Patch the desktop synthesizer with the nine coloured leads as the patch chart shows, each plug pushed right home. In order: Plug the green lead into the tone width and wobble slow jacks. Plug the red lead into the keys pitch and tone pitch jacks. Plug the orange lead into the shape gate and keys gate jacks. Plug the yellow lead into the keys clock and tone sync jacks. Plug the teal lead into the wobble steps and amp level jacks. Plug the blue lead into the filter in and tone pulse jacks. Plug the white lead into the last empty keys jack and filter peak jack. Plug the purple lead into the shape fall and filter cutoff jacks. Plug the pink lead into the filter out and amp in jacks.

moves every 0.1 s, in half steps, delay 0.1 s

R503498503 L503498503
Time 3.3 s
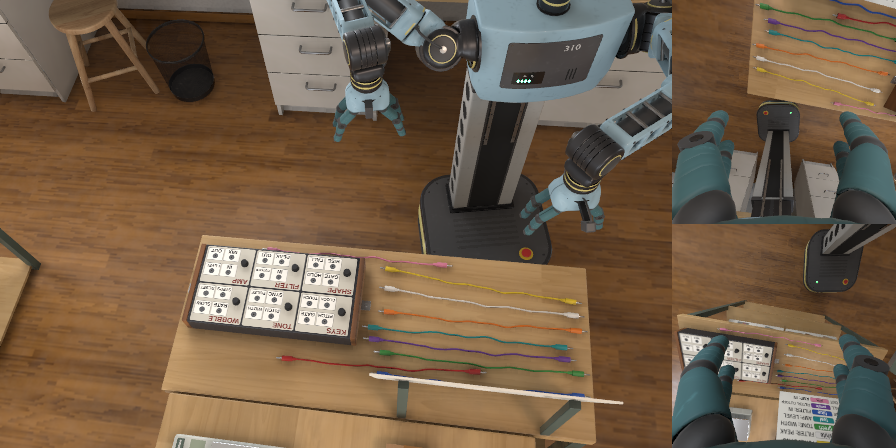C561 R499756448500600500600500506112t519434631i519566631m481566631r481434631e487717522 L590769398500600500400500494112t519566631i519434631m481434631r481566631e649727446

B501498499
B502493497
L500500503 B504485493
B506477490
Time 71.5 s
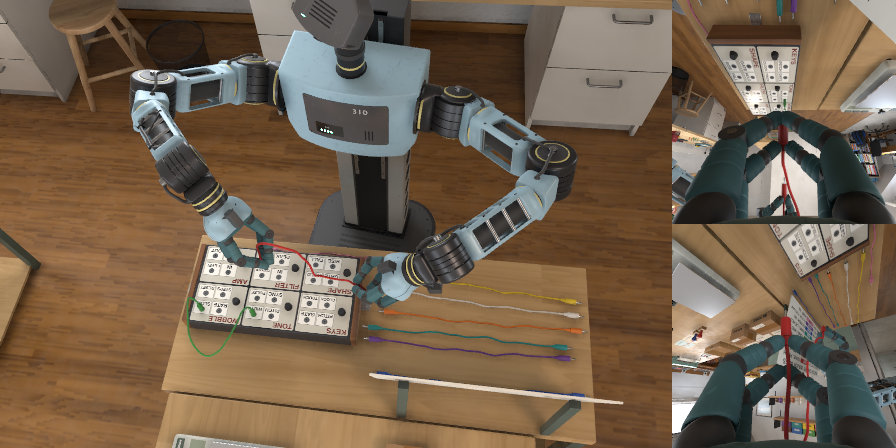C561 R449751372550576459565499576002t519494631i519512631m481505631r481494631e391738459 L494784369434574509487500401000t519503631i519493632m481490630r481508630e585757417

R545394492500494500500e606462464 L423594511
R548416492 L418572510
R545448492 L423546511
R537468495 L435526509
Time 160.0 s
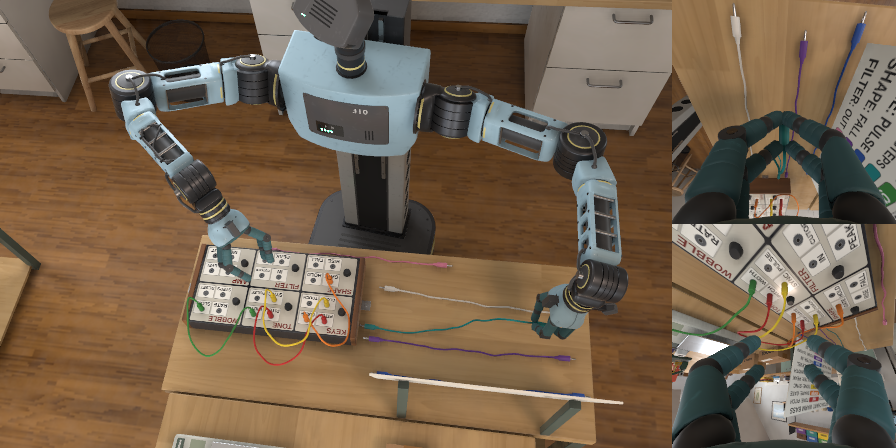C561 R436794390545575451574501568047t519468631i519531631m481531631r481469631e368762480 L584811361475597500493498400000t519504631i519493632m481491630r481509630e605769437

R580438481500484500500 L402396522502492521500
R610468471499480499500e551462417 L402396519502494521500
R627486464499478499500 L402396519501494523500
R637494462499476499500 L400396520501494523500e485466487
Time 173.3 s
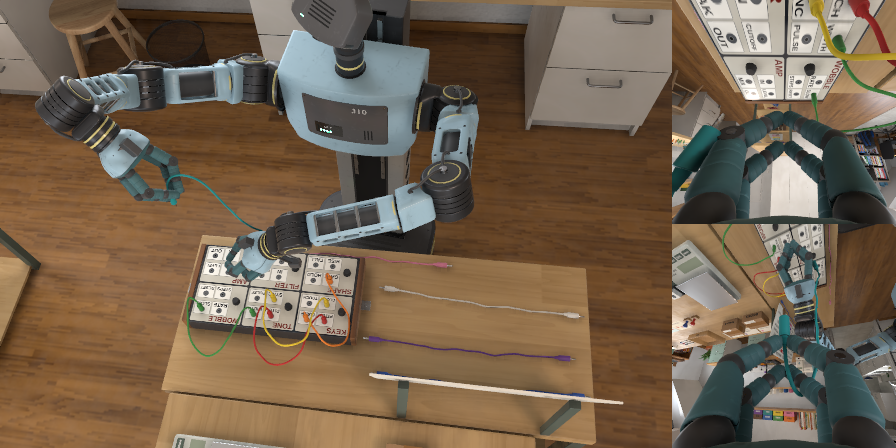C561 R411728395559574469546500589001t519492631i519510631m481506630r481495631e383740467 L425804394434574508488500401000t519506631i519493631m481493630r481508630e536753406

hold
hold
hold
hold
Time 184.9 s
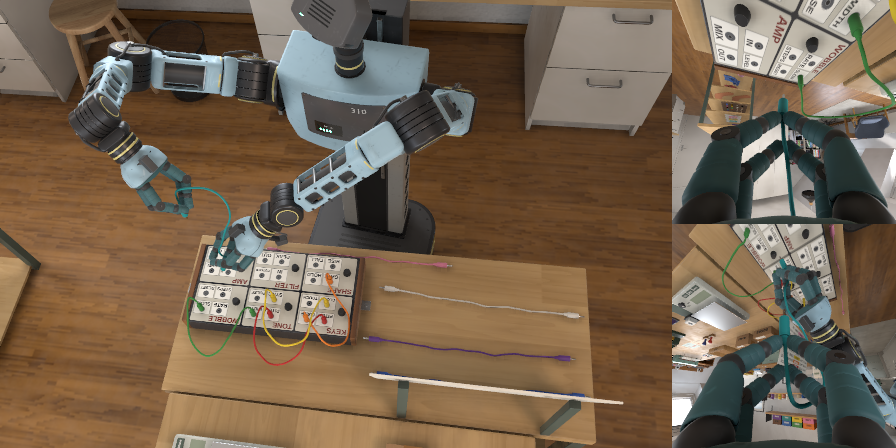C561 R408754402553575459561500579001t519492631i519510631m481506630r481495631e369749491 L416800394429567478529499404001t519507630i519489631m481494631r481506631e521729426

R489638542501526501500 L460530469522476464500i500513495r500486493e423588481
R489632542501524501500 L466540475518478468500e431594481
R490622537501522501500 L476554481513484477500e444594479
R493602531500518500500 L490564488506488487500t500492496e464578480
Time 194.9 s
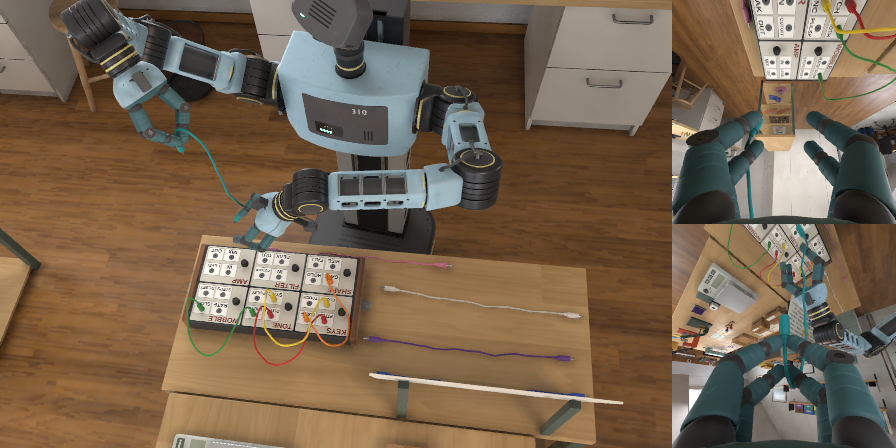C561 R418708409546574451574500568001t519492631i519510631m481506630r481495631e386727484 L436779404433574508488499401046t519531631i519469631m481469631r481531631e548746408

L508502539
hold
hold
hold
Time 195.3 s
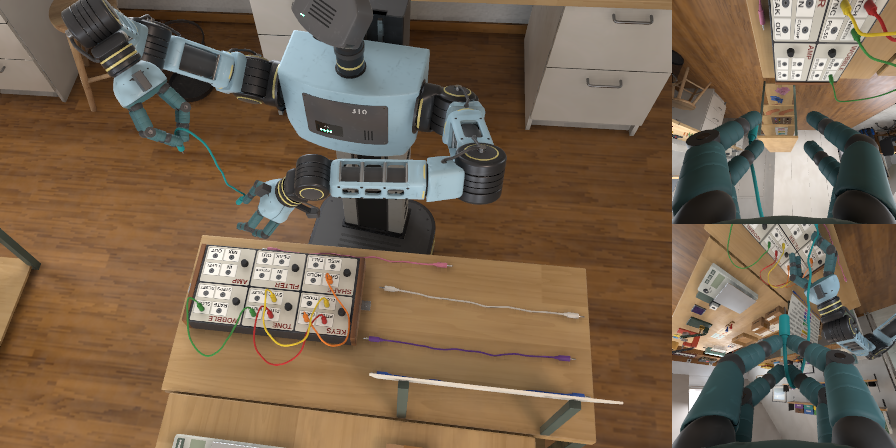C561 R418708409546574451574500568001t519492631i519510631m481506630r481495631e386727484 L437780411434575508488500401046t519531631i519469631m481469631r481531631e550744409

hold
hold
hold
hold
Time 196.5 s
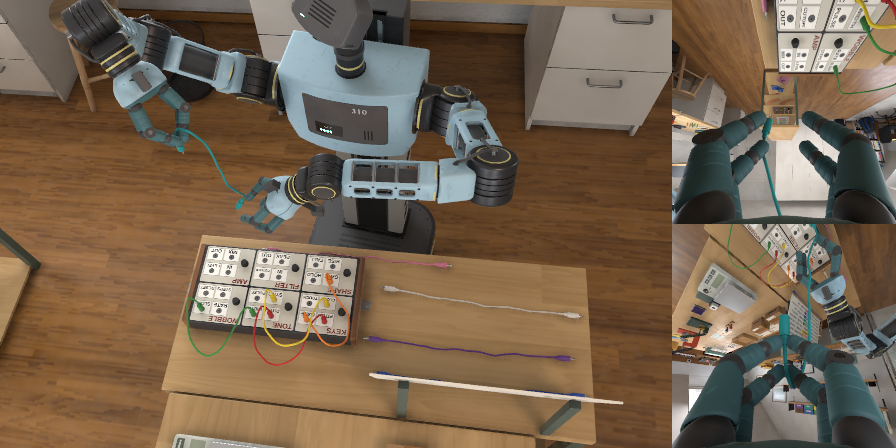C561 R418708409546574451574500568001t519492631i519510631m481506630r481495631e386727484 L438779414425566509487499401034t519525631i519474631m481476631r481525631e556746409

L492488539503502538500t500499500i500501500r500499500
L472490534503502530500t500495499i500506499m500507498r500494498
L453494525t500499500i500502500m500501500r500499500
L446496518m500499500
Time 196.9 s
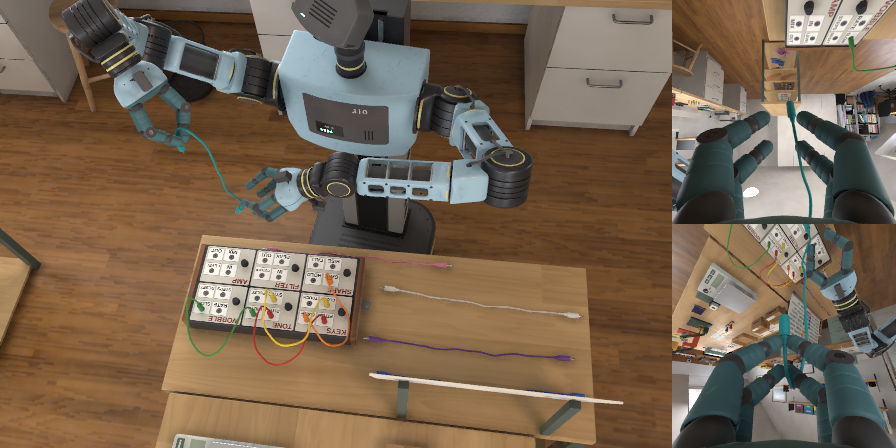C561 R419708409546574451574500568001t519492631i519510631m481506630r481495631e386727484 L437776420413548510487498401025t519520631i519479631m481481631r481520631e561748409

L460498512500500503500
Lt500501500
hold
hold
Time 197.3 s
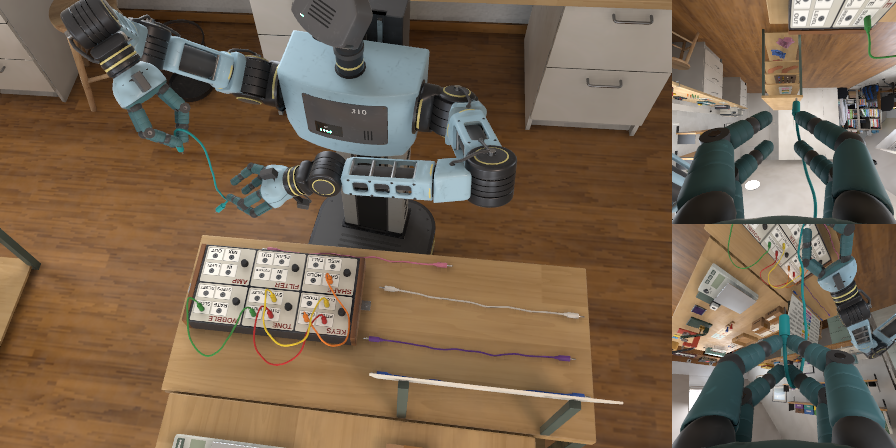C561 R418708409546574451574500568001t519492631i519510631m481506630r481495631e386727484 L429776422411545511487498401023t519519631i519480631m481480631r481519631e555746409

hold
hold
hold
L501500501
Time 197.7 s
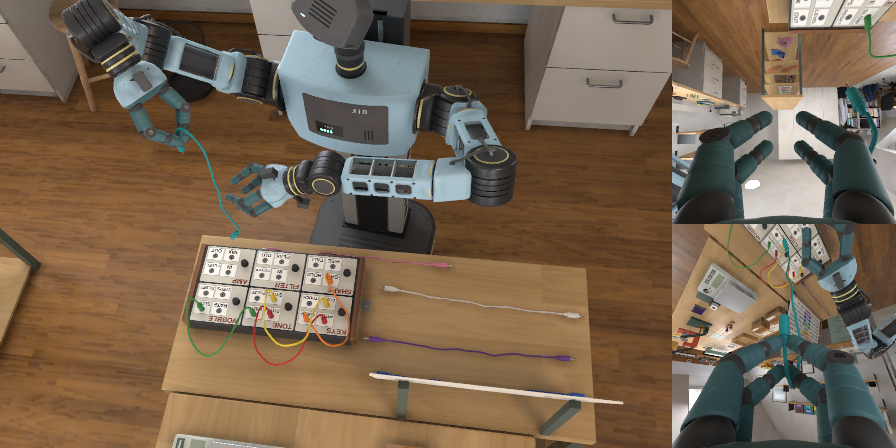C561 R418708409546574451574500568001t519492631i519510631m481506630r481495631e386727484 L430776422411545511487498401023t519520631i519480631m481480631r481519631e555746409

hold
hold
hold
hold
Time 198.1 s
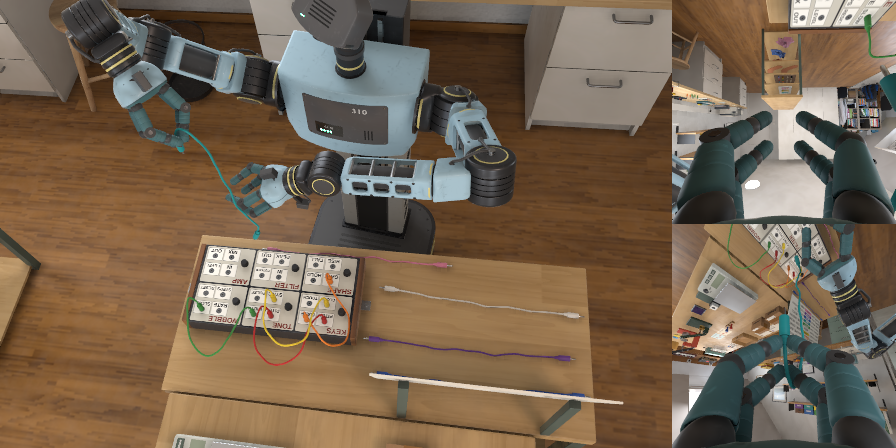C561 R418708409546574451574500568001t519492631i519510631m481506630r481495631e386727484 L430776422411545511487498401023t519520631i519480631m481480631r481519631e555746409

hold
hold
hold
hold
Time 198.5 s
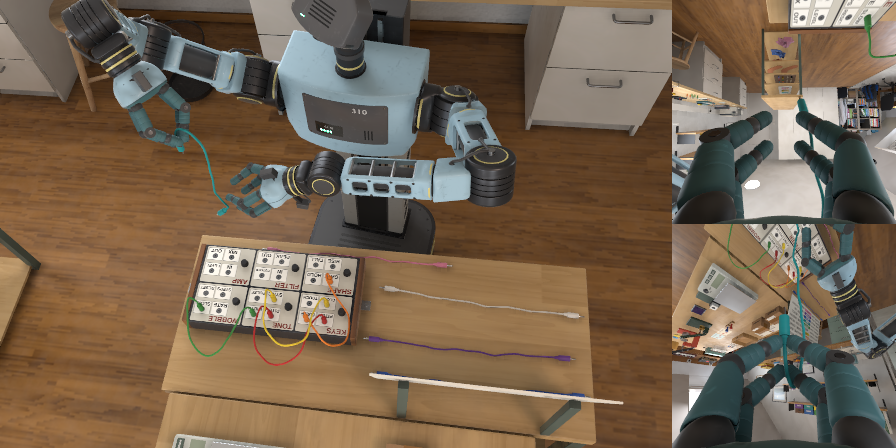C561 R418708409546574451574500568001t519492631i519510631m481506630r481495631e386727484 L429776422411545511487498401023t519520631i519480631m481480631r481519631e555746409

hold
hold
hold
hold
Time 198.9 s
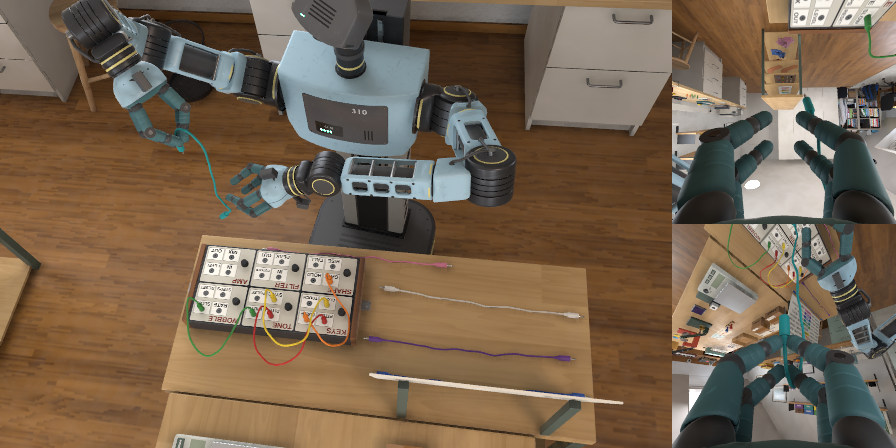C561 R418708409546574451574500568001t519492631i519510631m481506630r481495631e386727484 L430776422411545511487498401023t519520631i519480631m481480631r481519631e555746409

hold
hold
hold
hold
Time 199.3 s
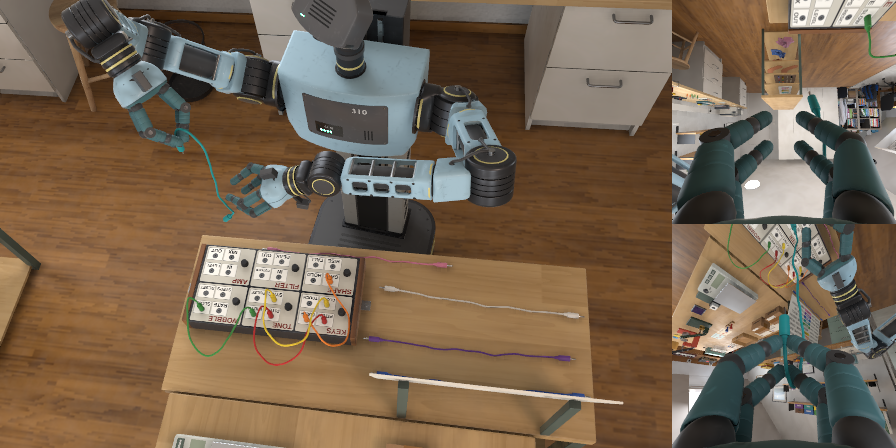C561 R418708409546574451574500568001t519492631i519510631m481506630r481495631e386727484 L430776422411545511487498401023t519520631i519480631m481480631r481519631e555746409

hold
hold
hold
hold
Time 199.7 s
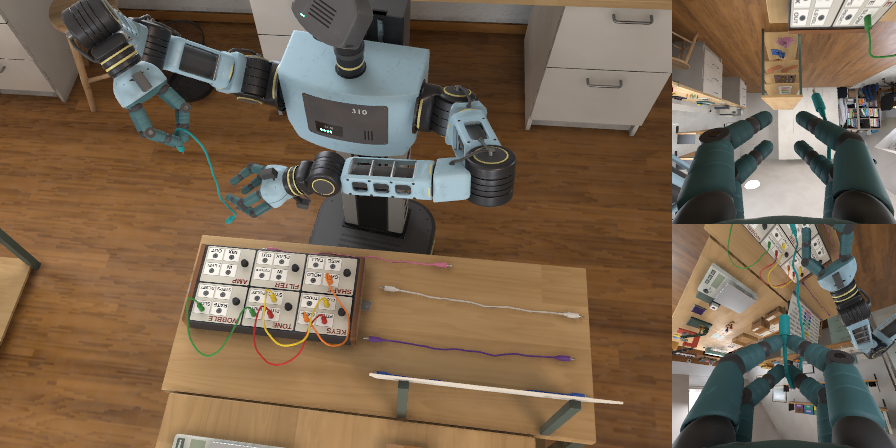C561 R418708409546574451574500568001t519492631i519510631m481506630r481495631e386727484 L430776422411545511487498401023t519520631i519480631m481480631r481519631e555746409

hold
hold
hold
hold
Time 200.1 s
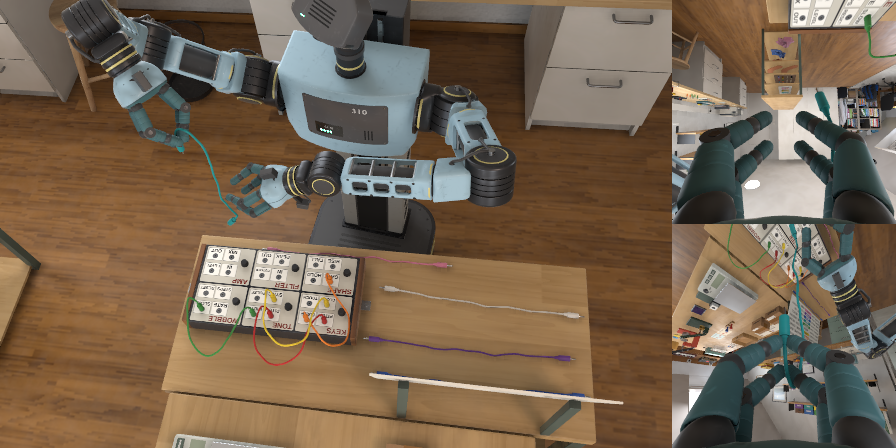C561 R418708409546574451574500568001t519492631i519510631m481506630r481495631e386727484 L430776422411545511487498401023t519520631i519480631m481480631r481519631e555746409

hold
hold
hold
hold
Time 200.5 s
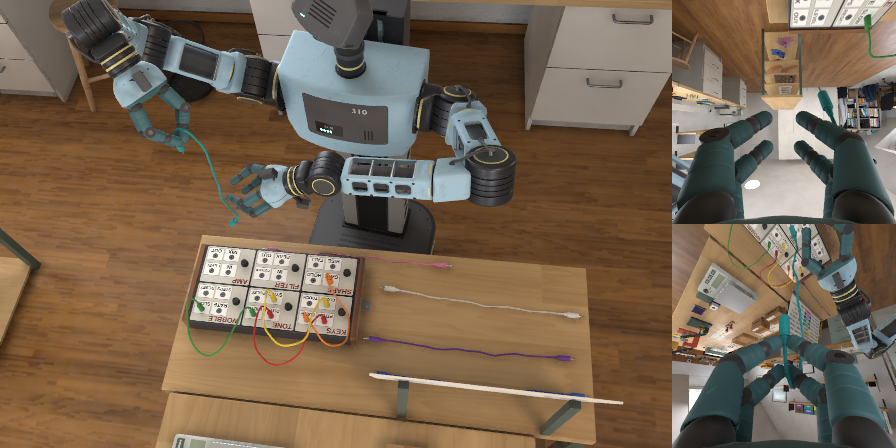C561 R418708409546574451574500568001t519492631i519510631m481506630r481495631e386727484 L430776422411545511487498401023t519520631i519480631m481480631r481519631e555746409

hold
hold
hold
hold
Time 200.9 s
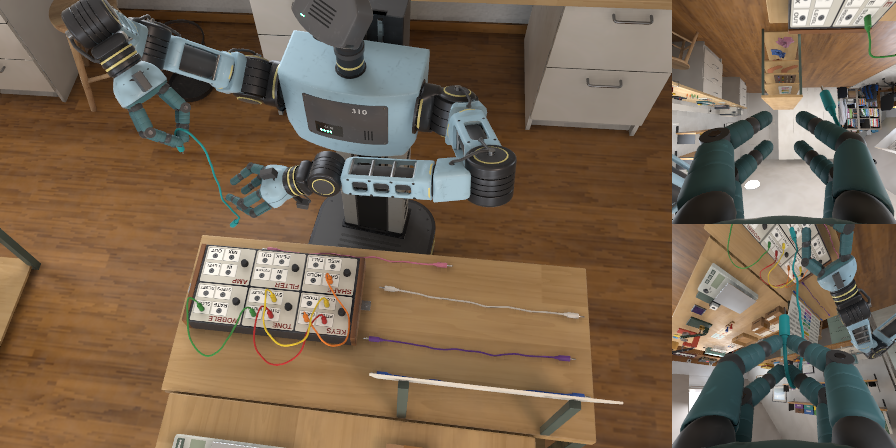C561 R418708409546574451574500568001t519492631i519510631m481506630r481495631e386727484 L430776422411545511487498401023t519520631i519480631m481480631r481519631e555746409

hold
hold
hold
hold
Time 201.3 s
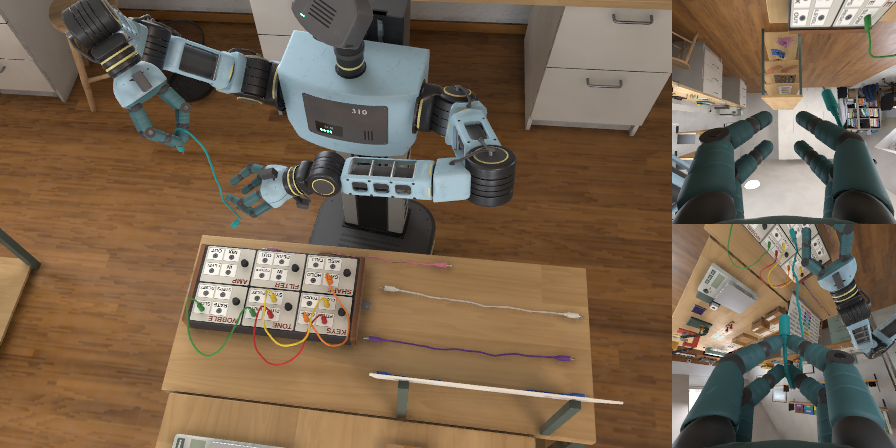C561 R418708409546574451574500568001t519492631i519510631m481506630r481495631e386727484 L430776422411545511487498401023t519520631i519480631m481480631r481519631e555746409

hold
hold
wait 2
L530498497
L555498490
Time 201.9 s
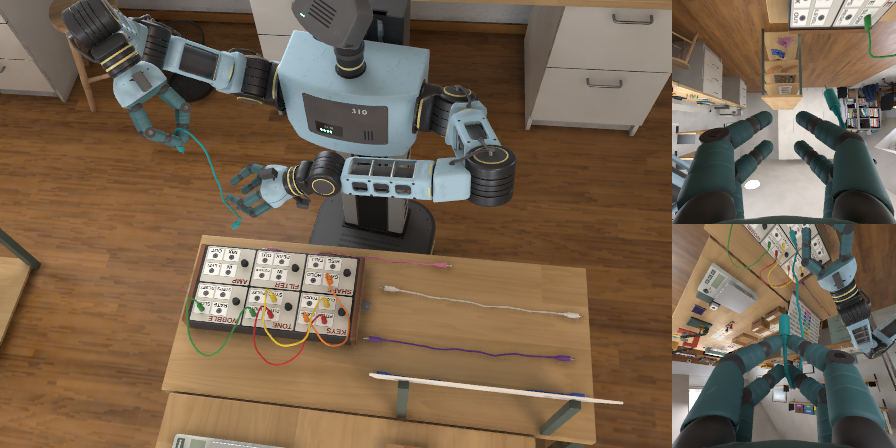C561 R418708409546574451574500568001t519492631i519510631m481506630r481495631e386727484 L430776422411545511487498401023t519520631i519480631m481480631r481519631e555746409

L565502464501500501500
L552506439503500500500
L515510427504500498500
L476510432504500498500
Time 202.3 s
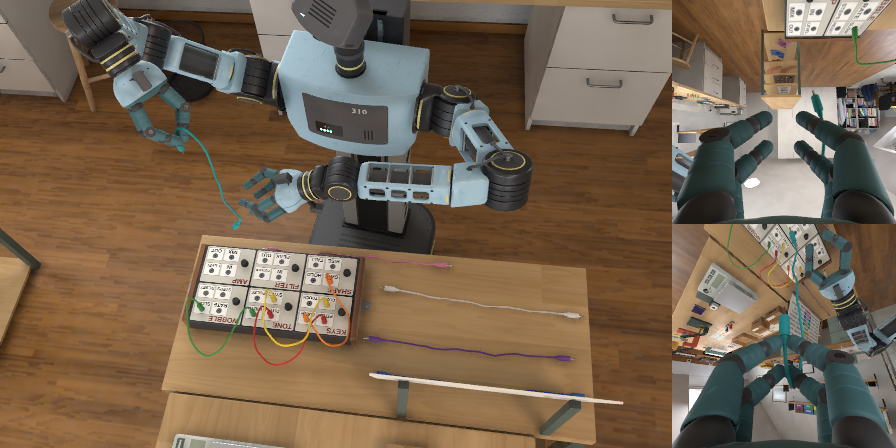C561 R419708409545574451574500568001t519492631i519510631m481506630r481495631e386727484 L438776415411544511487498401023t519520631i519480631m481480631r481519631e564754408

L448508459
L441504484
L456500501
hold
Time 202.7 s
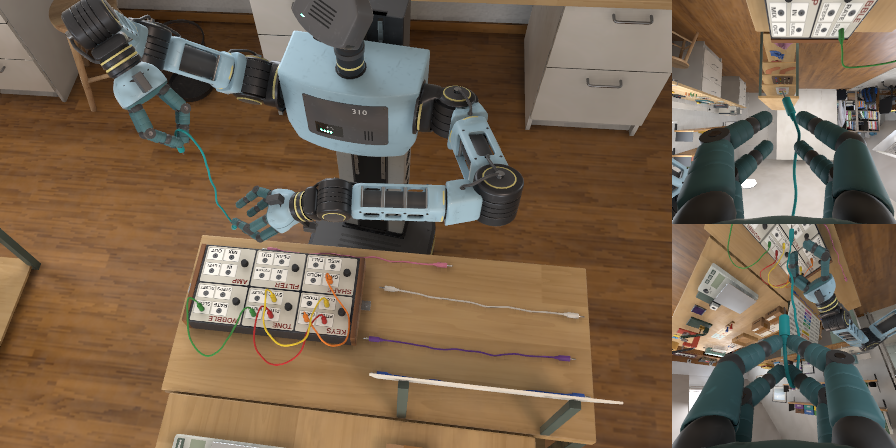C561 R418708409546574451574500568001t519492631i519510631m481506630r481495631e386727484 L431777408412545512486500401023t519520631i519480631m481480631r481519631e555756405

hold
hold
hold
hold
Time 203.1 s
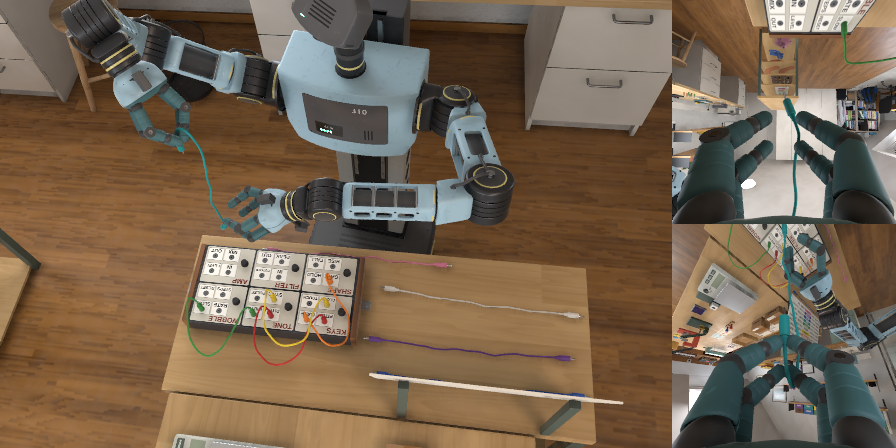C561 R418708409546574451574500568001t519492631i519510631m481506630r481495631e386727484 L429777409411545512487500401023t519520631i519480631m481480631r481519631e554756405

hold
hold
hold
hold
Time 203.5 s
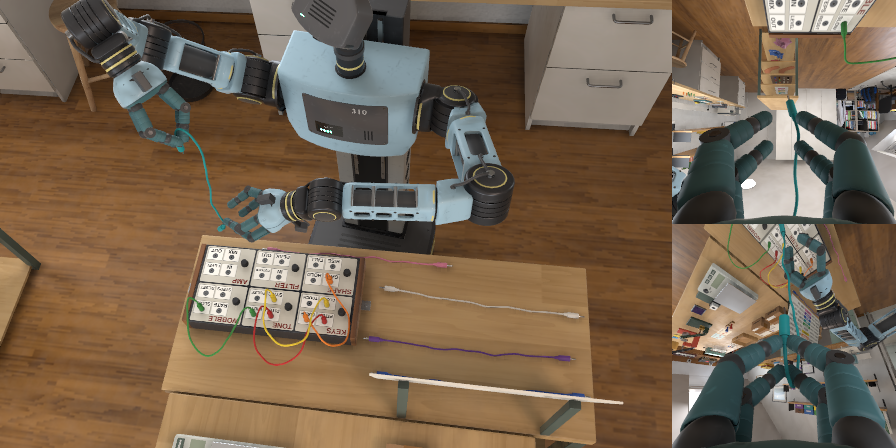C561 R418708409546574451574500568001t519492631i519510631m481506630r481495631e386727484 L429777409411545512487500401023t519520631i519480631m481480631r481519631e554756405

hold
hold
hold
L487500491503500500500
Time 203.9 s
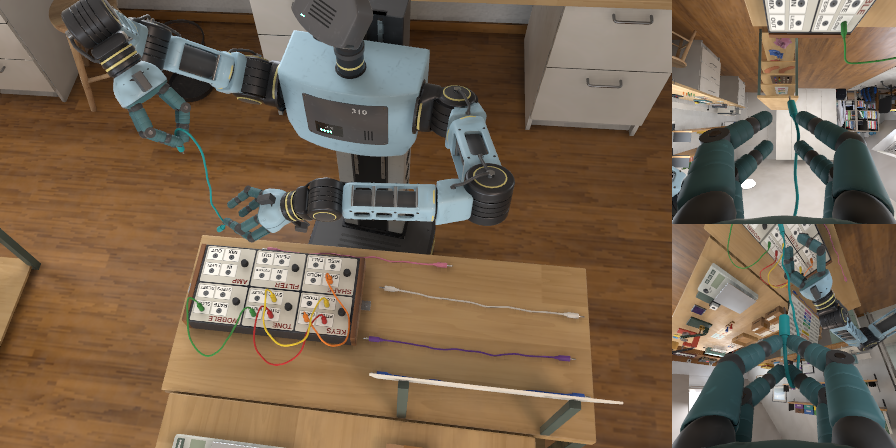C561 R418708409546574451574500568001t519492631i519510631m481506630r481495631e386727484 L429777409411545512487500401023t519520631i519480631m481480631r481519631e554756405

L472502480508500500500
L458502481513500498500
L456502489513498498500
L467500500510498498500
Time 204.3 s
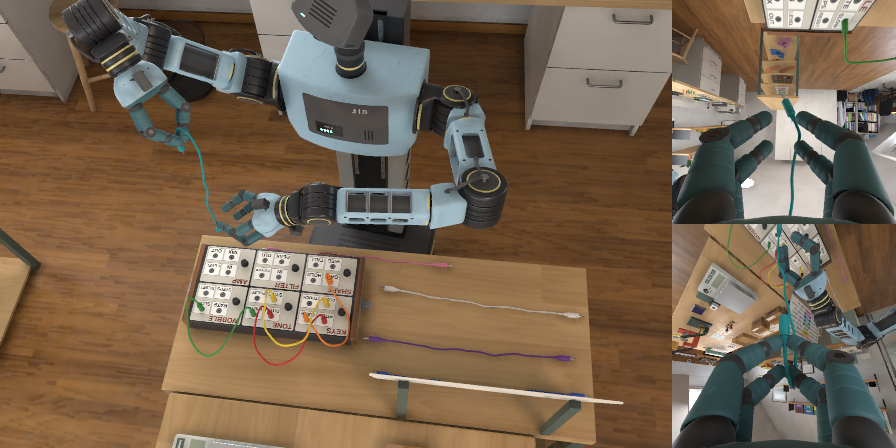C561 R418708409545574451574500568001t519492631i519510631m481506630r481495631e386727484 L425778406412545513487504401023t519520631i519480631m481480631r481519631e550758404

hold
L497498503
hold
hold
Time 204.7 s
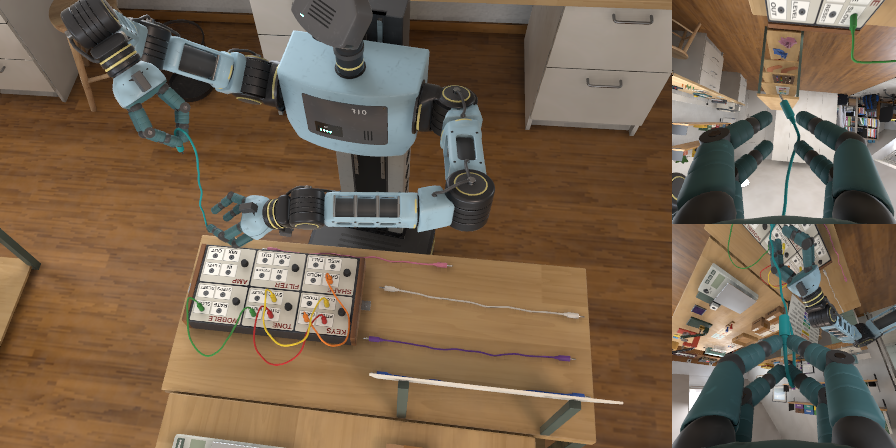C561 R418708409546574451574500568001t519492631i519510631m481506630r481495631e386727484 L421778406412545515488508401023t519520631i519480631m481480631r481519631e546758404

hold
hold
hold
hold
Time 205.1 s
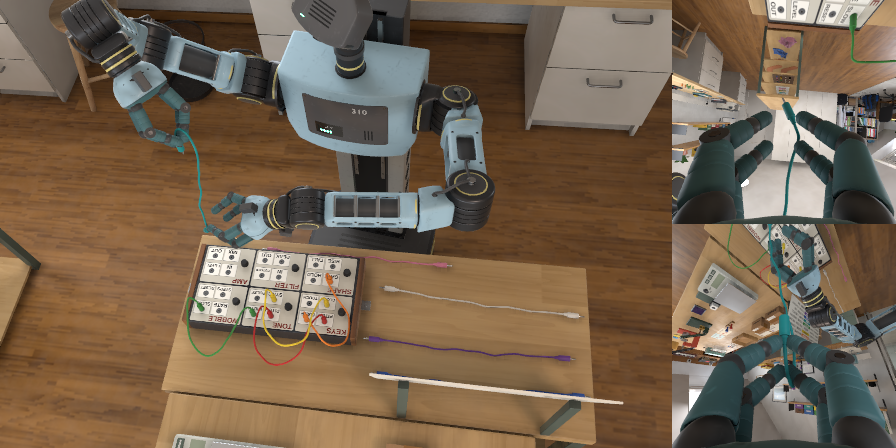C561 R418708409546574451574500568001t519492631i519510631m481506630r481495631e386727484 L421778406412545515488508401023t519520631i519480631m481480631r481519631e546758404

hold
hold
hold
hold
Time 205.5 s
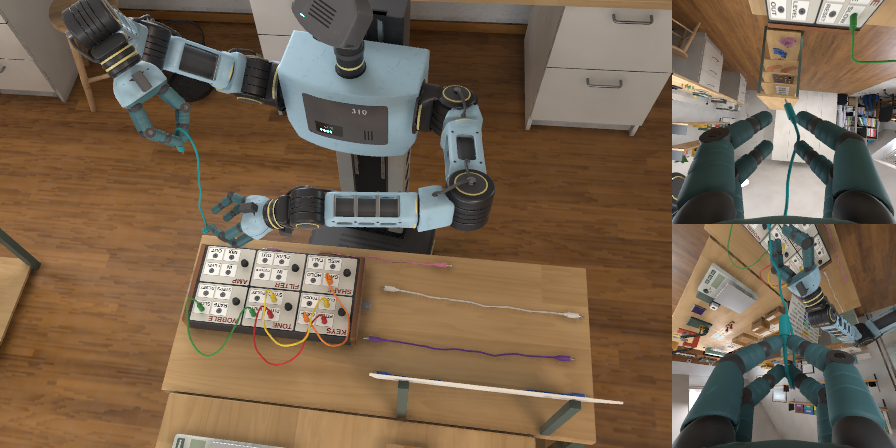C561 R418708409546574451574500568001t519492631i519510631m481506630r481495631e386727484 L421778406412545515488508401023t519520631i519480631m481480631r481519631e546758404

hold
L491502489508500500500
L479502478515502498500
L468502479522502496500
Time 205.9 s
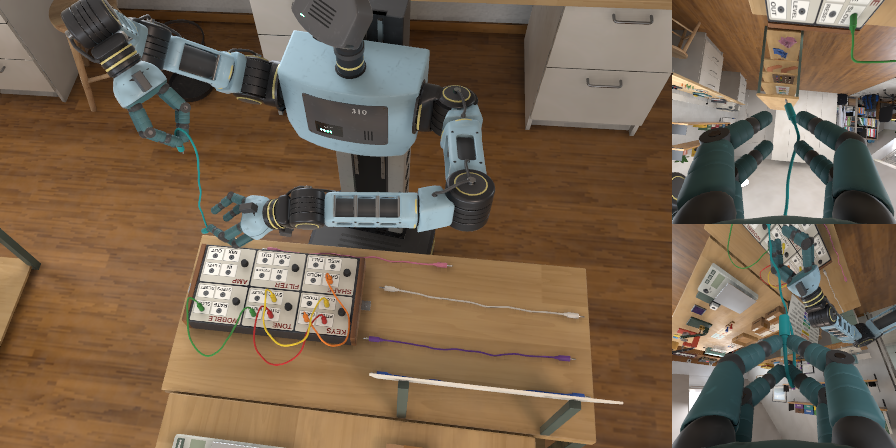C561 R418708409546574451574500568001t519492631i519510631m481506630r481495631e386727484 L421778405412545515488509401023t519520631i519480631m481480631r481519631e545759404

L463496488525502496500
L464494497524500497500
L473494503521500498500
L485496502
